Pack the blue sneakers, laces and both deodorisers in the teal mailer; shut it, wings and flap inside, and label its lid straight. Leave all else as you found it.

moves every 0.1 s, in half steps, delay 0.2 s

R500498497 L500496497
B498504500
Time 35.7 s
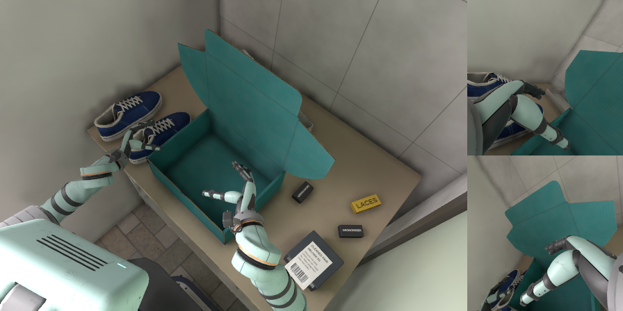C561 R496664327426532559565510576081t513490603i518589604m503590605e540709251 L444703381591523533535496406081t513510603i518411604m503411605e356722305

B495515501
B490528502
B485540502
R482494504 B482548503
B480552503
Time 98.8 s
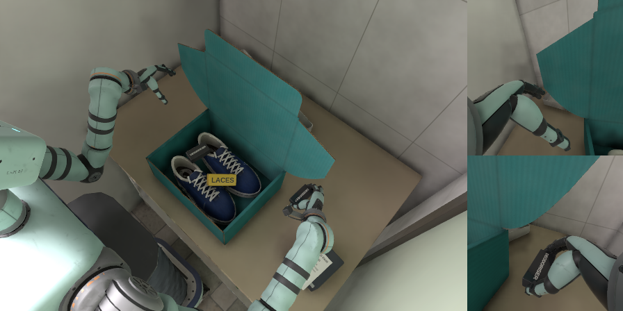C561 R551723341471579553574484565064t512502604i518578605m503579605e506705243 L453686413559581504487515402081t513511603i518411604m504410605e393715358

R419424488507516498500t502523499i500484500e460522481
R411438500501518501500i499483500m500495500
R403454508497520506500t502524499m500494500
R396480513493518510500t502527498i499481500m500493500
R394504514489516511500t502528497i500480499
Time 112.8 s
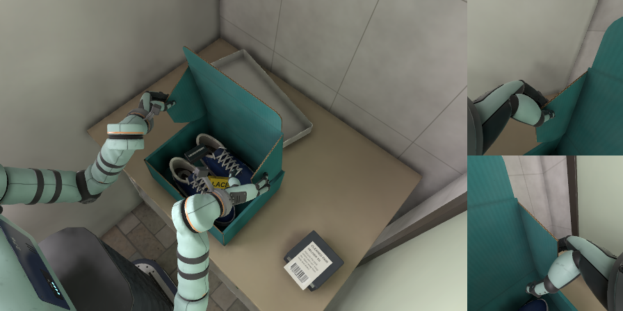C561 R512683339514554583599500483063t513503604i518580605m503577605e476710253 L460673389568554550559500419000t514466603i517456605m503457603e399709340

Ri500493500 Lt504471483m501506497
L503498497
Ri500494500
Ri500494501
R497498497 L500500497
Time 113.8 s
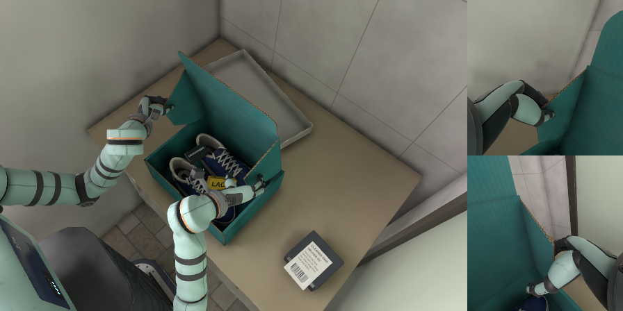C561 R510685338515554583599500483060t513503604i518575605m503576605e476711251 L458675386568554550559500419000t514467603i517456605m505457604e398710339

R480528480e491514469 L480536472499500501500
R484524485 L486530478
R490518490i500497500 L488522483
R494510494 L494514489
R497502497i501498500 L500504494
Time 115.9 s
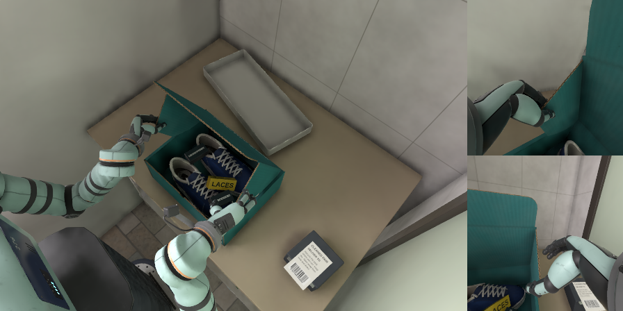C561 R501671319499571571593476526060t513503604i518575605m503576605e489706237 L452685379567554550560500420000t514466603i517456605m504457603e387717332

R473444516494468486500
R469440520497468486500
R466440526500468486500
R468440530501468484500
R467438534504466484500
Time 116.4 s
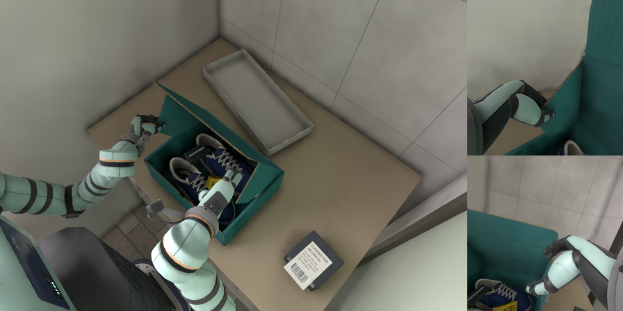C561 R493656324489575565577465554060t513503604i518575605m503576605e499694244 L452685379567554550560500420000t514466603i517456605m503457603e387717332

R467440540507468484500
R469446546510468484500 Lt503471483m500503499
R475462554511468486500
R482480561513468487500
R494506567513470490500e465528533
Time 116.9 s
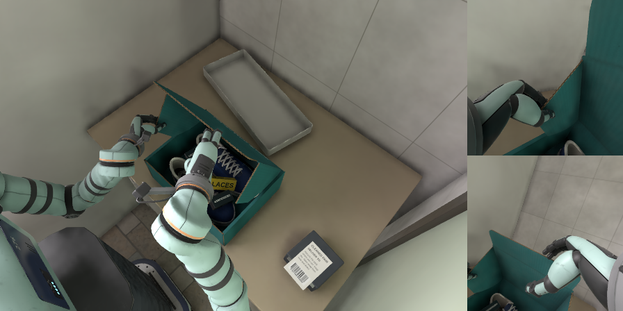C561 R484641335480575563550452572060t513503604i518575605m503576605e503683256 L452685379567554550560500420000t514466603i517456605m503457604e387717332

R504528565511474494500e461538523
R505538544508484497500
R499536516506492497500
R487532490507498498500
R477528475508500497500
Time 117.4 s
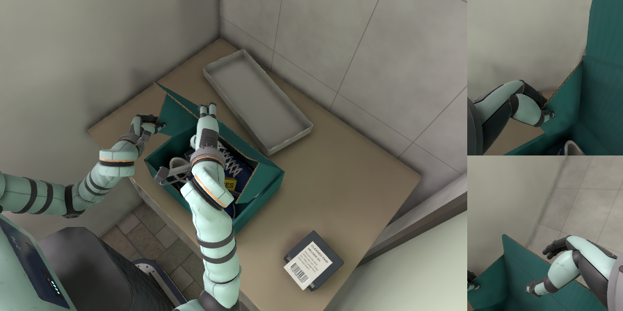C561 R483646351471571564529443577060t513503604i518575605m503576605e496688263 L452685379567554550560500420000t513466603i517456605m503457604e387717332

R471528472511500497500
R466532475515500496500
R464536479518500493500
R466538483518498493500i501495501m501498500e456552460
R474548489518498493500i501493501e470544445
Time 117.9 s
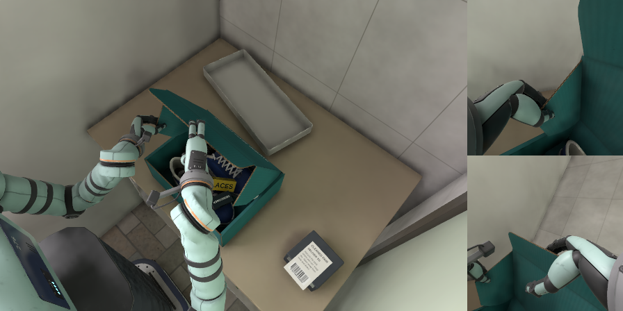C561 R477654345474564572527433569063t513503604i517580605m503578605e488700256 L453686379567555550560500420000t512466603i517456605m503457604e387717332

R486558495518500493500i501492501m501495500e468540441
R496562501515500493500i500492501e465536447
R503562508514498494500m500493500e473524454 Lt504471483i499522488
R509556514513498496500i499495500m499493501
R510548515508500497500i500498500m499491501
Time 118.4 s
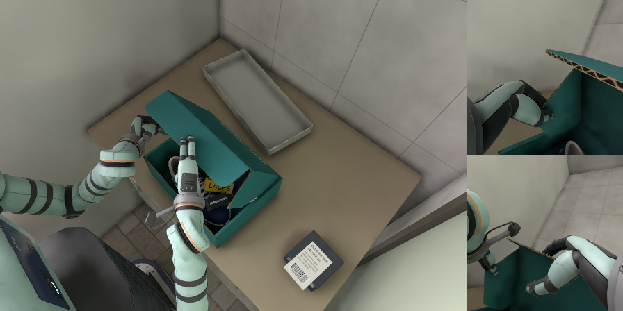C561 R473667344478551583521420556061t513503604i518574606m505580604e477713242 L453686379567554550560500420000t513466603i517456605m503457604e387717332

R510536515504500499500i500503500
R509524511501500499500i500504500m498489501
R504514507m498489500
hold
hold
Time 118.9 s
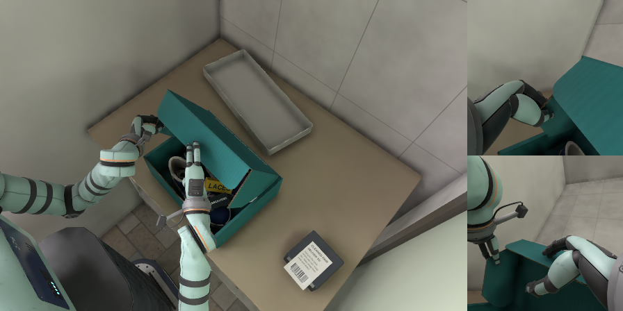C561 R475676347479545587519415549060t513503604i518574606m505577606e476715236 L453686380567554550560500420000t513466603i517456605m503457604e387717332

Rm498493500
Lt502476487i499518490
Lt500490496i500507497m500501499
Rm499495499 Lt500501500i500499500m500499500
Rm499496499 Lt500501500i500499500m500499500
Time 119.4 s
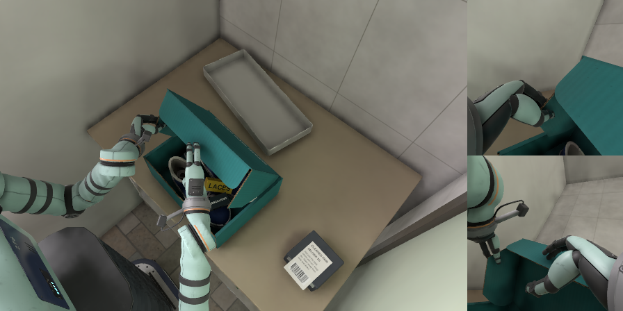C561 R475677347479545587518415549058t513503604i518575606m503573606e476715236 L453686380567554550560500420000t513466603i517456605m503457604e387717332

Rm499497499 Lt500502500i500499500m500498500
Rm499499500 Lt500502500i500499500m500498500
Lt500505500i500495500m500494500
R503500500m499500500 Lt500510500i500489499m500489500
Lt500509501i500488499
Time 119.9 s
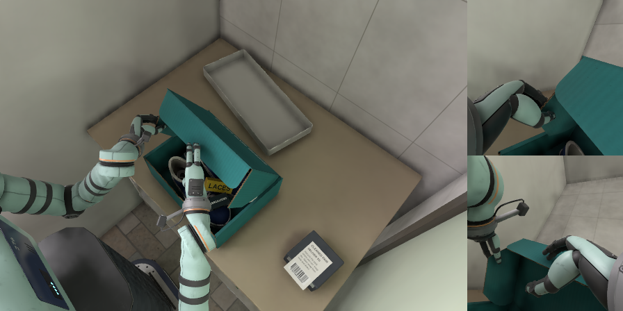C561 R475677347479545587519415549058t513503604i518575606m503573605e476715236 L452686379568554550559500420004t513469603i518452606m503454604e387717332

Rm499500500 Li500490499m501493501
Lm501496501
Rm499500500 Li500501500
Li500503501m500499500
Li500504501
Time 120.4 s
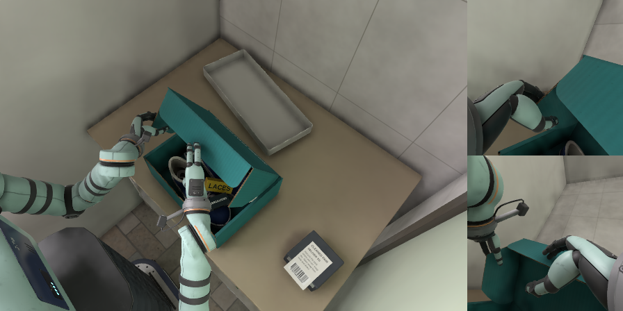C561 R475677347479545587519415549060t513503604i518575606m503575605e476715236 L453686379567555550559500419026t513479604i518439605m504441605e387717332

L497498497
L484504490m500501500
L469514483500502500500i500503499
L460530489499508504500m500502500
Rm499497500 L459546502497514509500e427516512
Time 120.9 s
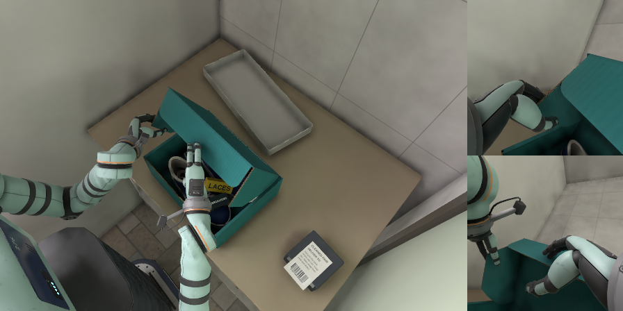C561 R475677347479545587519415549060t513503604i518575606m503576605e476715236 L450687378568555549559500419025t513479604i518441606m504441605e386717332

L469550526493522513500e423508536
L485544550492530514500i500499500e431494556
L501528568490534516500e450482569
Rm499496501 L512510576489534514500e474470578
L525492580487534513500e497462583
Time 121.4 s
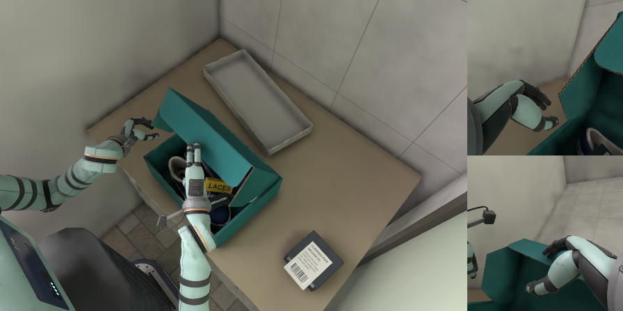C561 R475677347479545587519415549060t513503604i518575606m503577605e476715236 L443699384570564532541501409023t513479605i518443605m504443605e367720338

L536478583486534511500e517452583
L545468580485532510500e536444580
L553460571483530512500e552436576
L562454557480528514500e570430568
L566448539479526516500
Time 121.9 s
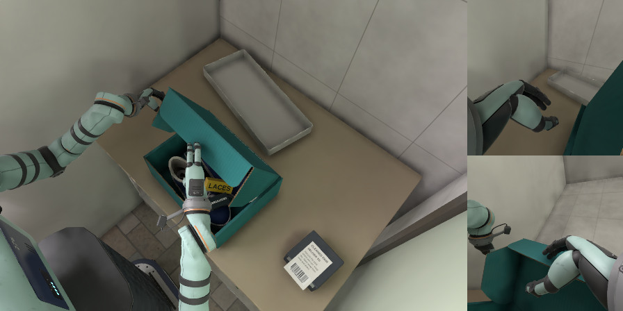C561 R475677347479545587519415549060t513503604i518575606m503576606e476715236 L453697405567574501511491401024t513479605i518442605m504443605e368708360

L568450513478522517500
Rm500496499 L571454491478520520500
L570460465478518523500
Rm500497499 L564468448478514526500
L559478437481512526500
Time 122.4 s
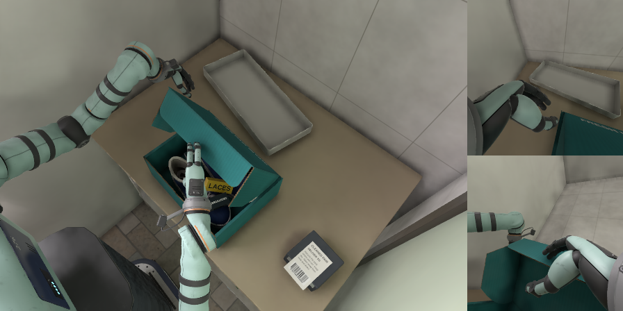C561 R475677347479545587519415549059t513503604i518575606m503575605e476715236 L471685409550582470493470405024t513479605i518442605m504443605e390688373

L551486433482510524500
Rm499498500 L537490444488508519500
L524494464493506513500
L511496480496504507500
hold
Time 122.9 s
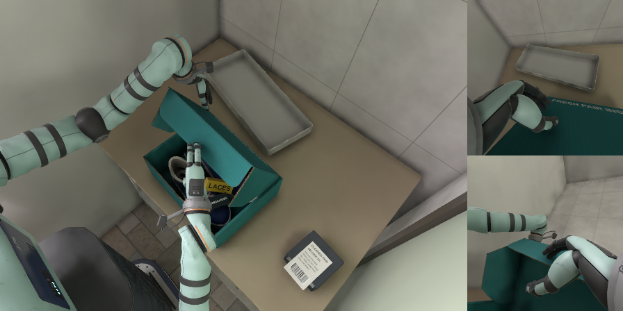C561 R475677347479546587519415549059t513503604i518575606m504575605e476715236 L484682393528584453492453412024t513479605i518442605m504443605e410673369

hold
Rm498498501
hold
hold
R499504499m499498500 L489506489
R494510494 L480514478
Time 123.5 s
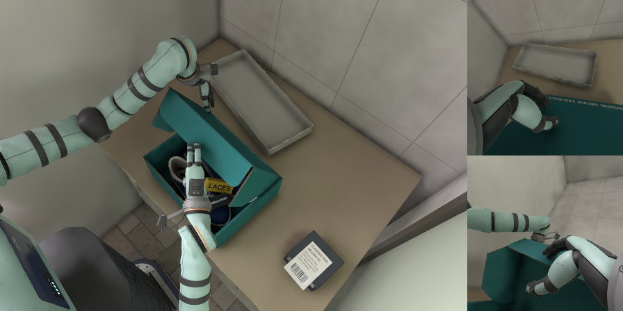C561 R475677347479546587519415549060t513503604i518575606m503576605e476715236 L485682392525583451492451413024t513479605i518442605m504443605e413671368

R483524486 L477514472e477530503
R476536476 L477514466t497502500e469522515
R479532479m499501500 L484498454t496504501e471502522
R486524486m499503500 L492484442t496505501e476482527
R486530483 L491492449t497505501e476482527
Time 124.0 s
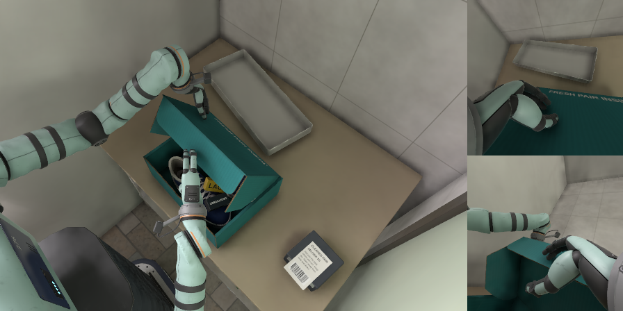C561 R472682344479546587519415549058t513503604i518575606m503572605e472717231 L481685387526584452492452413021t515476604i518442605m504441606e407677369

R481542479m499505501 L485508461m499504499e473494522
R479550479m499505501 L480518469t498504500e471502519
R479554479m499506501 L478526476t500501500m499505499e471506516
R480558483 L480530478t501499500e470508513
R483556486m499506500 L480528480t501498500m499504499
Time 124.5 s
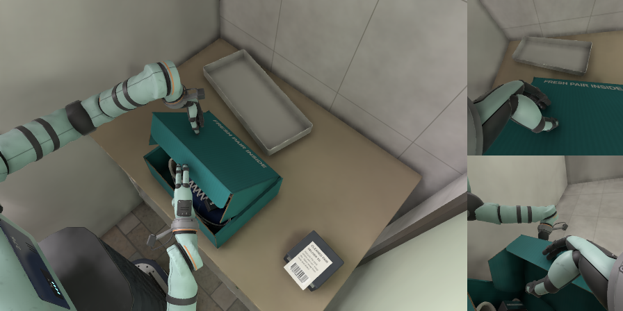C561 R466694338479546587519415549058t513503604i518575606m504573605e467719220 L477686375526584452492452412027t511481605i518442605m504441605e398675377

R489546489 L484524485
R493534493 L490520490t501499500
R496526496 L493516493
R497518497 L494510494
Lm500499501
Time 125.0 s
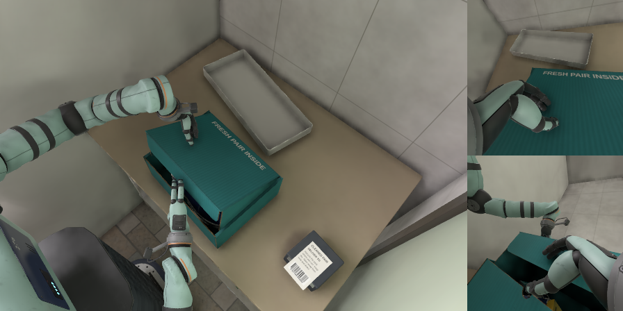C561 R463706335479546587519415549060t513503604i518575606m504576605e469717214 L474693371526584452492452413023t512480605i518442605m503445604e394679377

R500502500m498504500 Lm500498502
hold
Lm500497502
Lm500496502
R501502501m499503500 L497504497
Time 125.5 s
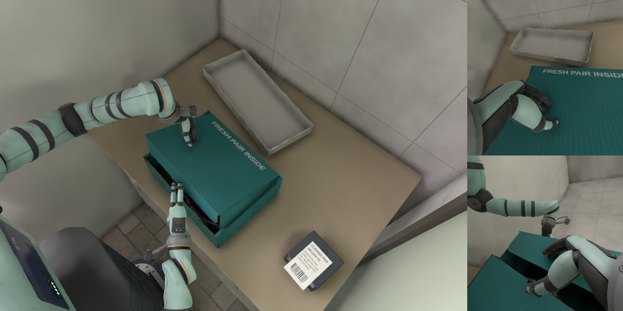C561 R462708334479546587519415549060t513503604i518575606m503576605e469717213 L473694371525584451492452413023t513480605i518442605m503445605e393679377

R500512500 L494516494m500495502
R499524499 L491526494
R497532497 L490526493m499494502
R497536497m499505501 L491526492m499493502
R497534497m499506501 L493526493m499493502
R497526497 L493522496m499492502e496524487
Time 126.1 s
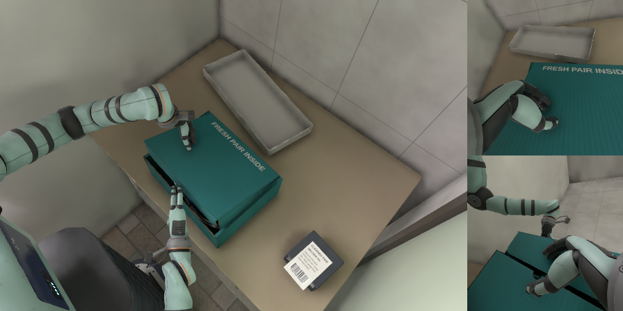C561 R461714334479546586519415549059t513503604i518575606m504574605e471716212 L472698370526584451492452413023t513480605i518442605m504445604e391682376

R499512499m498506500 L496514499
Lm499491503
Rm498506499
hold
Rm498507499 Lm499490503
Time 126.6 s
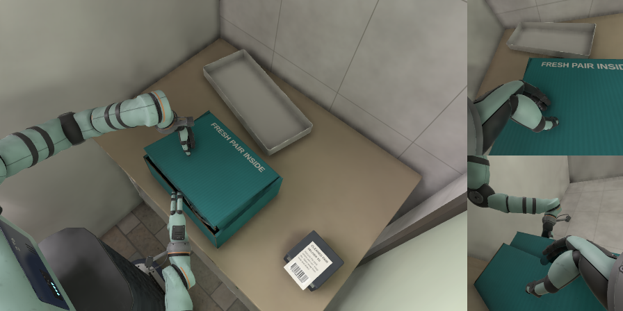C561 R460720333479546586519415549059t513503604i518575606m503574606e472716211 L471702369525584451492452413024t513480605i518442605m504444605e390686374

R500496500
R491492489 Lm498490503
R484490473t500504500i500498500m499500500 L497502500m498489503
R491490458493504499500t500509500i500493500m500491500
R504490448484508496500t500513500i500489500m501488500 L499500499
R518492439477510495500t500512500i500489500m501488500 L497506497m500496501
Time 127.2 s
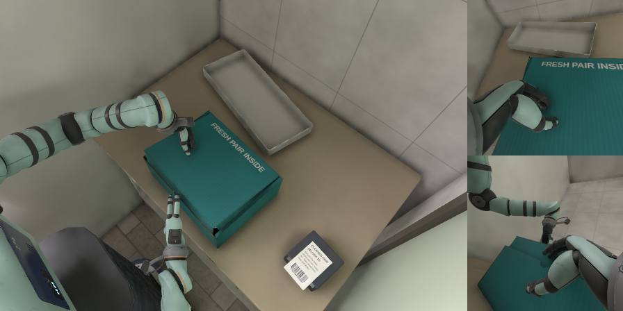C561 R459719329480547586519416550059t513505604i518574606m502578605e470716208 L471703369525584451492452413026t513480605i518442605m502439606e390686374

R533496432473514493500t500503500i500499500m501499500 L496516496500502500500m500497501
R543500427473518490500t501513498i500493499m501495499 L497520497m501499500
R547504426474520489500t500501500i500497500m500496500 L497522497m501500500
R554508427477524489500t500506499i500493499m500496499 L497522497m501501500
R564510431481526490500t501517495i499485496m500492498e454486464 L499522496m500501500
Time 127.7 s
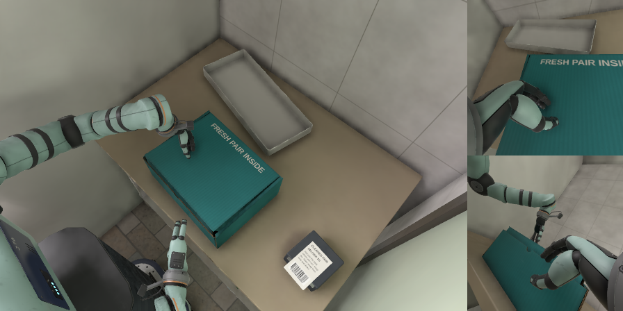C561 R467719310494566575521428566033t513519604i518563605m504565605e453715192 L470707369525584451491452413027t513479605i518442605m503438606e389688373

R571510438487526490500t500499500i500499500m500499500e464486474 L499520496m500502500
R578510445491528489500t500495501i500504501m500499501 L500518497m500502500
R584510454497530489500 Lm500501500
R589512461501530487500 Lm500499500
R590512468505530486500i500501500 L499502499m500498501
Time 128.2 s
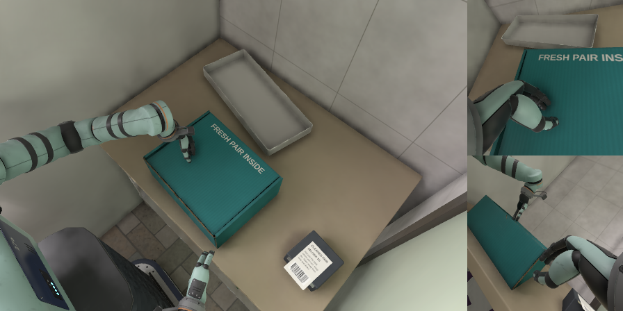C561 R487722292518575563531435569025t513522604i517559605m504561605e443711182 L470712368525584451491452413024t513479605i518442605m504443605e388692371

R592510472508530486500
R592510475511530486500 Lm500496502
R592512478513530484500
R586512480515528481500
R580512483518526481500 Lm499495502
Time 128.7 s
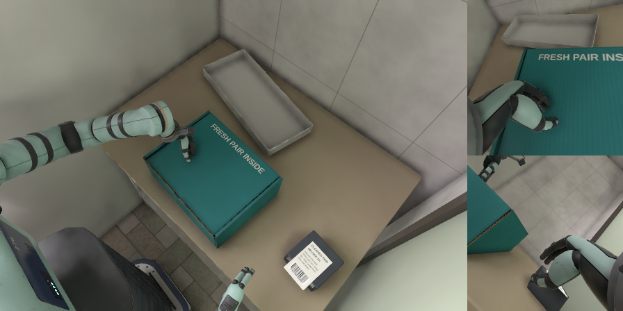C561 R514725283543567560540426554030t513518604i518561605m504561605e441713185 L470712368525584451491452413023t513479605i518442605m504444604e388692371

R575512486518524484500
R564510489517522486500 Lm499494502
R544508492513518487500
R527504495508512491500
R513500498 Lm499493503
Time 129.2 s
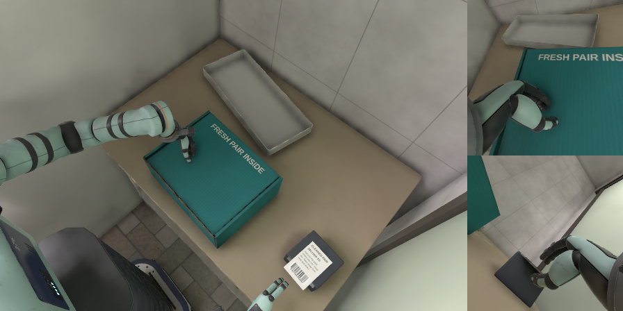C561 R534729279565550557537413533030t513518604i518561605m504561605e445718195 L470712368525584451491452413024t513479605i518442605m503444604e388692371

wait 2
Lm499493502
Lm500493502
Lm500492502
R500496503
hold
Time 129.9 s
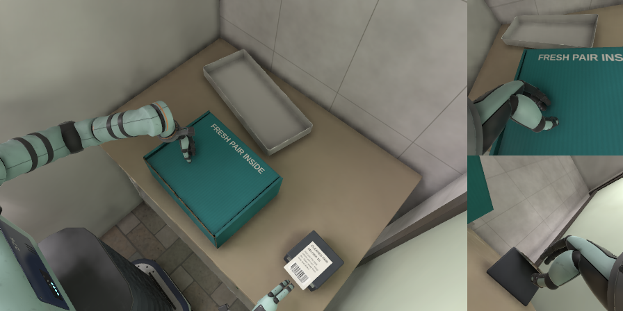C561 R537729278568547556536412530030t513518604i518561605m504561605e445719199 L470712368525584451491452413024t513479605i518442605m503444605e388692371

R500498503
R499498501 Lm499491503
hold
hold
R511496511
R524496524 Lm499491503
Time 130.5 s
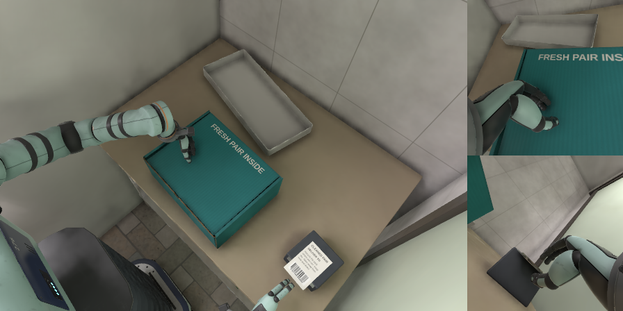C561 R537729279568547556536412530030t513518604i518561605m504561605e446719199 L470712368525584451491452413024t513479605i518442605m503443605e388692371

R527496527
R527496524 Lm499491503
R524496521 Lm499490503
R520496517
R510498510
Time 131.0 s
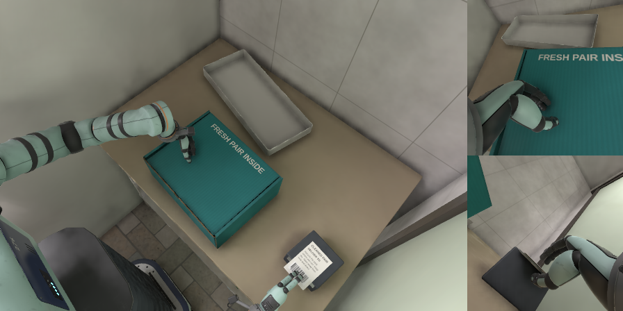C561 R544729285568547556536412530030t513518604i518561605m504561605e452720204 L470712368525584451491452413024t513479605i518442605m503443605e388692371

Lm500490502
Lm500489502
Rt500502500i500497500m500497500
Rt500504500i500495500m500495500
Rt500504500m500495500
Rt500504500i500495500m500495500
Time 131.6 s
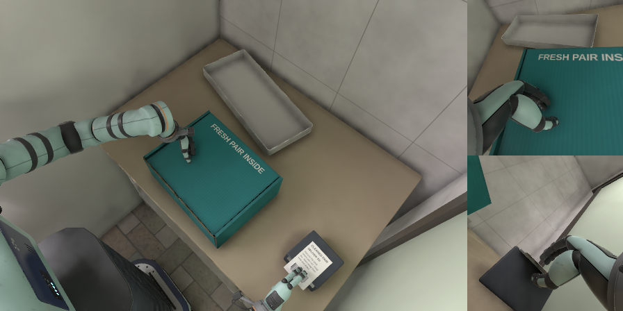C561 R546729286568547556536412530026t513520604i518558605m504558605e454720207 L470712368525584451491452413024t513479605i518442605m504443605e388692371

Rt500503500i500495500m500495500 Lm499489503
Rt500503500i500495500m500495500
Rt500503500i500495500m500495500
Rt500504500i500495500m500495500
Ri500495500m500495500
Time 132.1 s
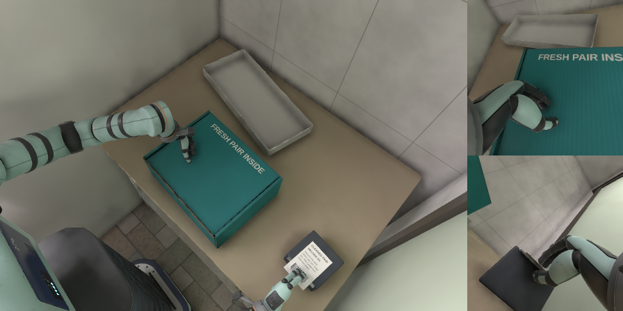C561 R546729286568547556536412530015t513524604i518552605m504552605e454720207 L470712368525584451491452413024t513479605i518442605m503443605e388692371

Rt499504500i500494500m500495500
Rt499504500i500494500m500494500 Lm500489504
Rt500504500i500495499m500499499
Rt500504500i500499499m500500499
Rt500504500
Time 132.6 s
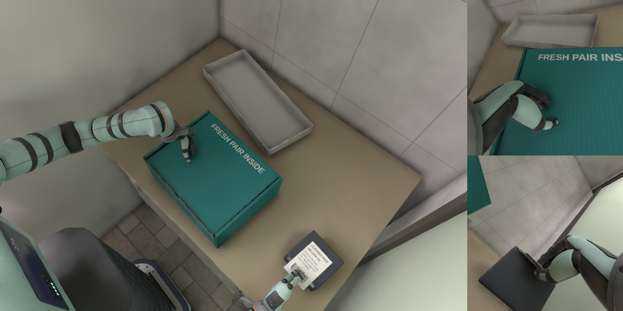C561 R546729286568547556536412530004t512529604i518545606m504545606e454720207 L470712368525584451491452413024t513479605i518442605m503443605e388692371

Rt500501500i500498499m500499500
Rt501505498i499493498m500497499 Lm499488503
Rt501511496i499488496m500494498
Rt502515494i499487495m500494497 Lm499488502
Rm500494497
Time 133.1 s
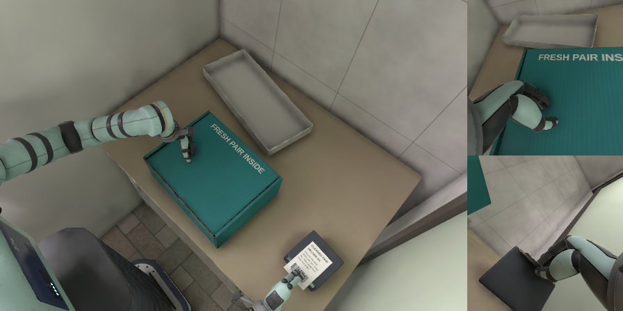C561 R546729286568547556536412530001t513532604i518545606m503546605e454720207 L470712368525584451491452413024t513479605i518442605m504443606e388692371

Ri499488495m501494497
R497496500
R493480496t501512495
R487464490i498488495
R480448486t501512495
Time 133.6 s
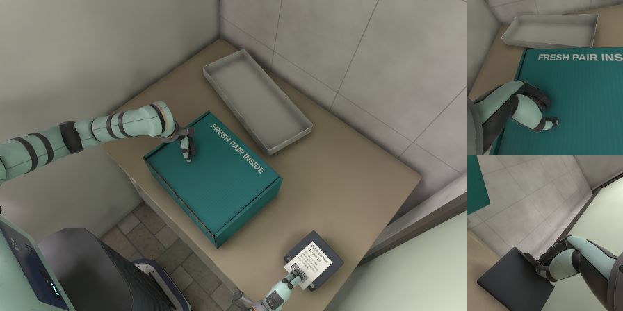C561 R546728286568547556536412530000t513534604i518543605m504544605e454720207 L470712368525584451491452413024t513479605i518442605m503443605e388692371

R480438486 Lm500487503
R486432489
R490430493 Lm499488503
R493440496
R494456497
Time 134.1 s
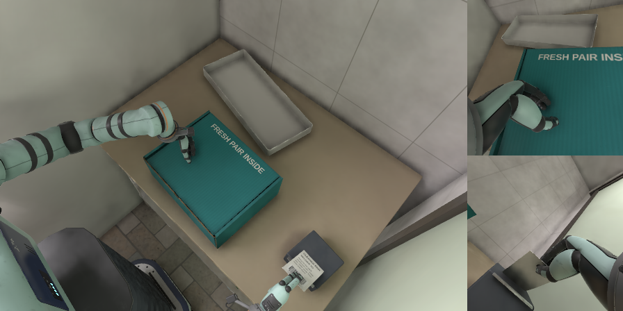C561 R542713283568547556537412530000t512534603i517542605m504543604e449721205 L470712368525584451491452413025t513479605i518442605m504442605e388692371

R496476499
hold
hold
R499498501 Lm500488504
R497496503
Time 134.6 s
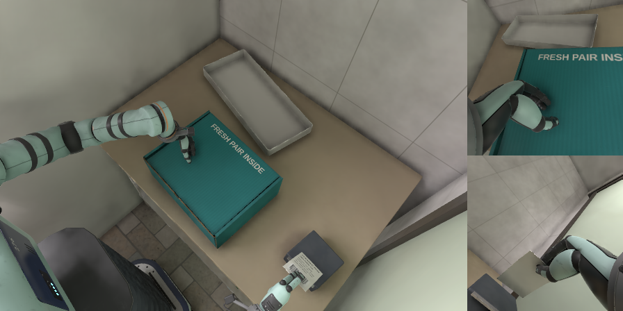C561 R542705282568547556537412530000t512534603i517542605m504543604e448721207 L470712368525584451491452413025t513479605i518442605m503442605e388692371

R494486509497494503500
R490474516493488507500
R485460527487482513500e535496501
R478444537483478517500
R467434549480478520500
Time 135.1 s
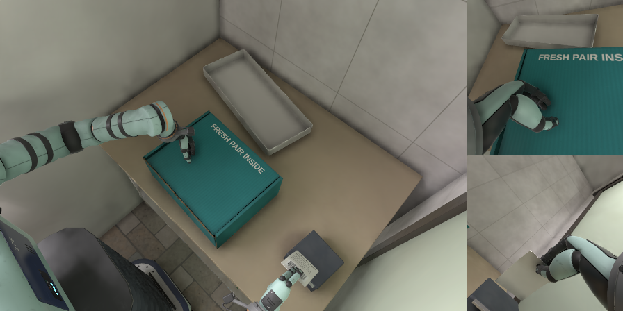C561 R540702285563552558538415535000t512534603i517542605m504543604e450721206 L470712368525584451491452413024t513479605i518442605m504443606e388692371

R458430557479480521500
R450432563479486521500 Lm499487502
R442436569479492519500
R437444573480502514500
R435454576485508510500
